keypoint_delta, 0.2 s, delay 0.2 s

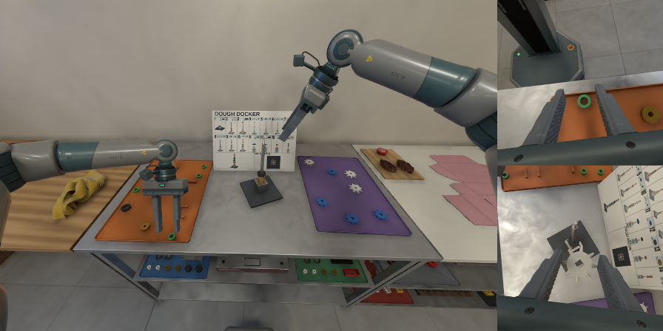R 124 279 512, -40 91 13, 31 0 95, 57. L -269 524 299, 0 82 -57, -100 0 0, 48. Base. Head 1 40. Camera 590, 0 64 77, 100 0 0

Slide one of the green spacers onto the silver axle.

R424501501497500520509499504 L498505497498500501498501498 B500500500 E501500
